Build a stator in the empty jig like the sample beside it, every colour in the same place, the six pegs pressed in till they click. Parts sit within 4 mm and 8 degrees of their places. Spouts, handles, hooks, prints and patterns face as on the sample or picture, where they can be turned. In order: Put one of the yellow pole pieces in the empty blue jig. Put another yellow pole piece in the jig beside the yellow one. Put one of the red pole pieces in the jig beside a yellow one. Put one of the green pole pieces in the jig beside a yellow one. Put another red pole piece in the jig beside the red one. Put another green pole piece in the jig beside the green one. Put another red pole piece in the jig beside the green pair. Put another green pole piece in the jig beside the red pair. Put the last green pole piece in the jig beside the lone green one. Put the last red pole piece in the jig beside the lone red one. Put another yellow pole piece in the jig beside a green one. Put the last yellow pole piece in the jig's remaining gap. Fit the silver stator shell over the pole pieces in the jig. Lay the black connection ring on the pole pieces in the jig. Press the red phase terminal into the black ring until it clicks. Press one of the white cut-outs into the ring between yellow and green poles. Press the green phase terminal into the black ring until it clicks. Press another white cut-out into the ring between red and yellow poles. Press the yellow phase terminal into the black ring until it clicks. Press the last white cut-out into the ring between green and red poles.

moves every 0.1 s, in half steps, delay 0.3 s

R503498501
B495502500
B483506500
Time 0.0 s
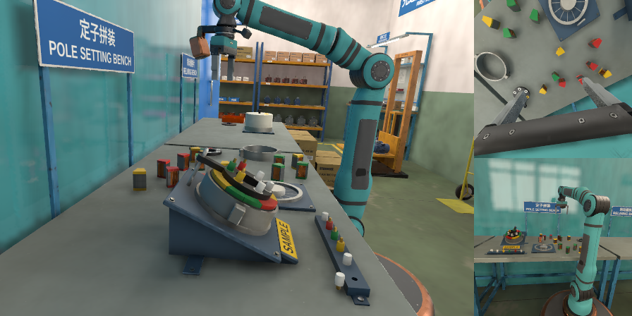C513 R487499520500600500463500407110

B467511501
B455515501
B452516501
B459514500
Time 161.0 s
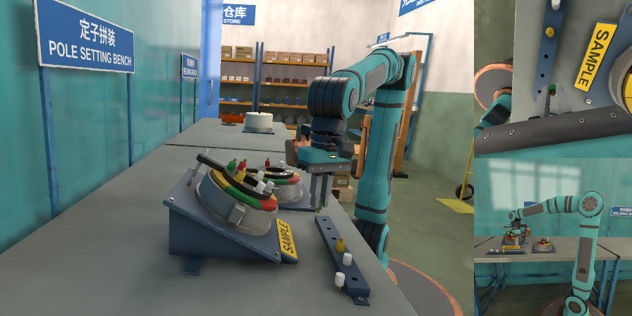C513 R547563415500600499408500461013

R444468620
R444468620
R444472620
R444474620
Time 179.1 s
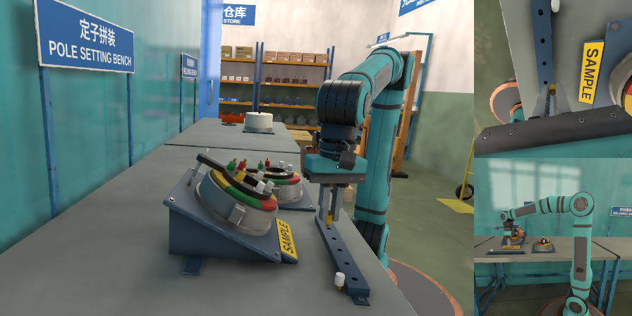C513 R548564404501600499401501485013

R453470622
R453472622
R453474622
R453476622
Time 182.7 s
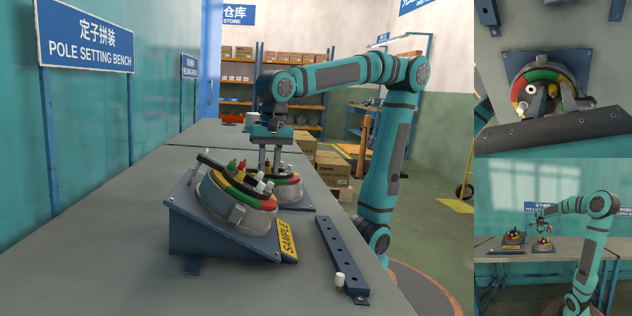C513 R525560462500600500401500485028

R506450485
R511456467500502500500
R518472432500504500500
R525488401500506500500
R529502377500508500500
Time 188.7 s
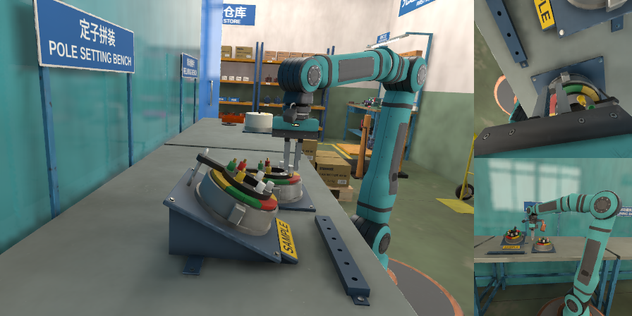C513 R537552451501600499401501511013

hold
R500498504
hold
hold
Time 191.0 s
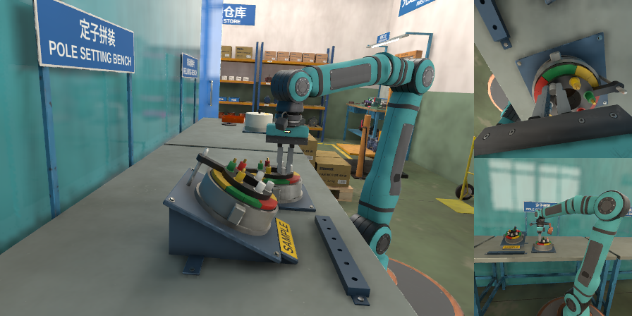C513 R535559461501600499401501511021

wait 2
R502474500
R502448500
R502410500
R502390500
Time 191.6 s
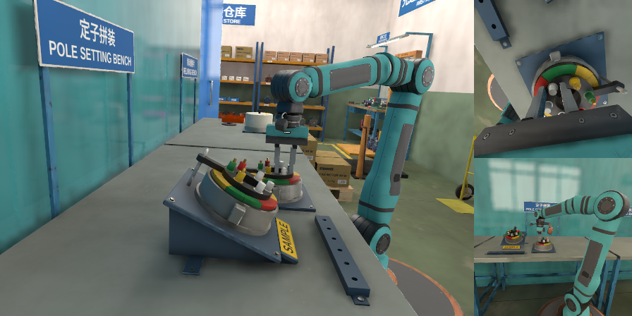C513 R535560461501600500401501511028

R502396500
R502422502500500502500
R502456502
hold
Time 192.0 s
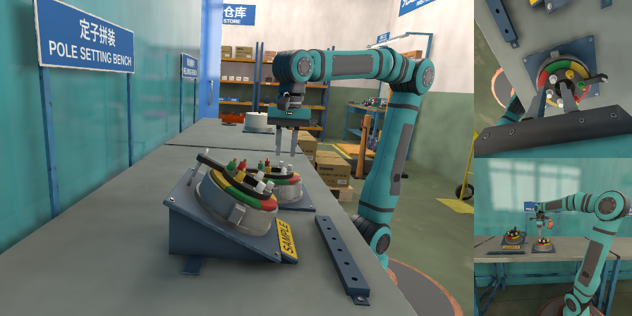C513 R535542461501600499401501512028

hold
hold
hold
hold
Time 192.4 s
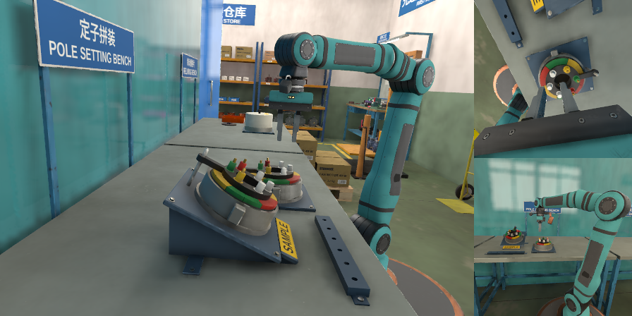C513 R535537461500600500401500512028

R502498500500500500540
R502498500500500500540
R502498500500500500540
R504498500500500500534
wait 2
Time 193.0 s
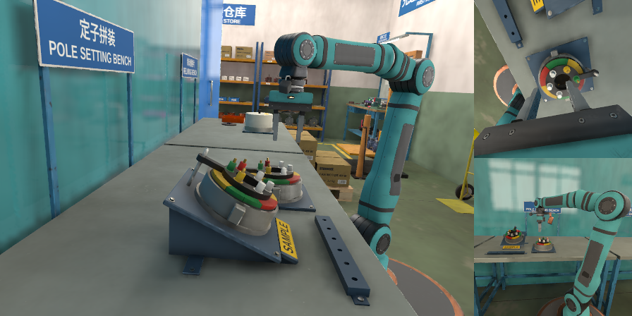C513 R535537461500600500401500512062

hold
hold
hold
hold
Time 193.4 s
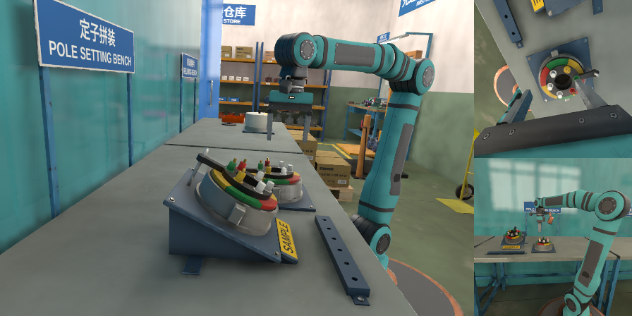C513 R536537461500600500401500512085

hold
hold
hold
hold
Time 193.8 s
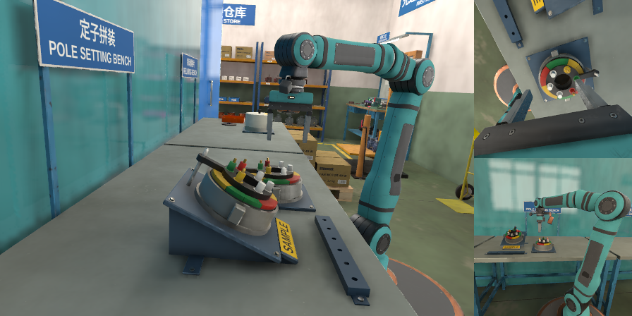C513 R536537461500600500401500512085

hold
hold
hold
hold
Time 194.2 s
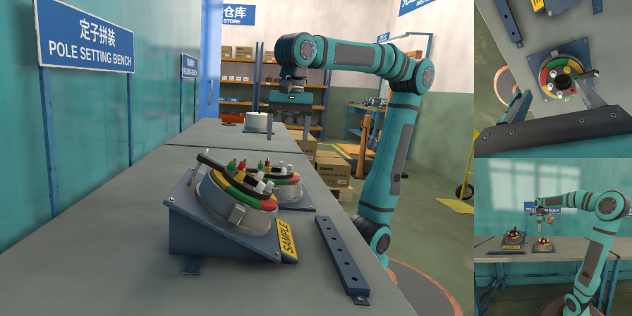C513 R536537461500600500401500512085

done
